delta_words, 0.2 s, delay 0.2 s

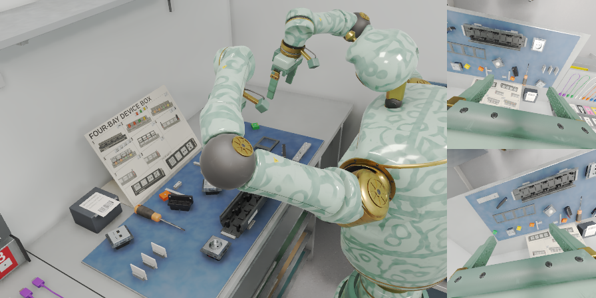R 137 530 1100, -22 96 16, -58 0 -81, 110. L -47 521 828, -22 96 17, -57 1 -82, 110. Base. Camera 904, -4 56 83, 100 8 0

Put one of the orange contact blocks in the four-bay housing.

R near 1 L near 1 B527456531
